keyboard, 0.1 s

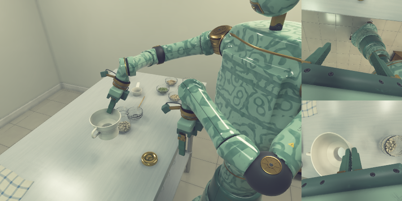R -196 521 747, -44 89 -12, 15 20 97, 4. L 114 541 560, 0 100 1, 52 -1 86, 102. Camera 729, -2 54 84, 100 4 0

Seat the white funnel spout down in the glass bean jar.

R> d4 r1 w22 x4
